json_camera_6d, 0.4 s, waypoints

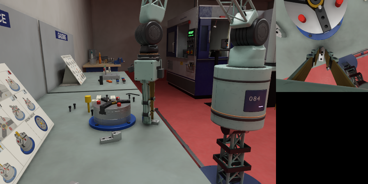R 46 105 796, 1 98 22, 36 -21 91, 28. Camera 307, -1 -98 -22
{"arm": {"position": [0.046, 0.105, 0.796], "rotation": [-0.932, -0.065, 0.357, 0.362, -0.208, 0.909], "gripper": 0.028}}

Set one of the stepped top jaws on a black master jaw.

{"arm": {"position": [0.046, 0.100, 0.794], "rotation": [-0.932, -0.066, 0.357, 0.362, -0.207, 0.909], "gripper": 0.014}}
